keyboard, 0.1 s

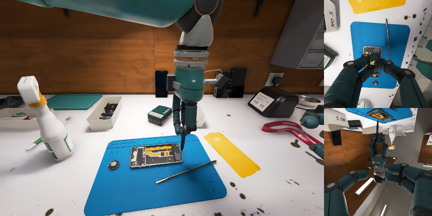R 220 115 142, -87 0 49, -49 1 -87, 33, tips 0 -26 130, 12 25 131, -12 24 131. L 51 186 234, -1 100 0, 13 0 -99, 0, tips 0 9 145, 12 -7 147, -12 3 143. Base. Head -1 29. Camera 1047, 0 48 88, 100 0 0

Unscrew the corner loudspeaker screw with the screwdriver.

L> a1 f1 s1 q6
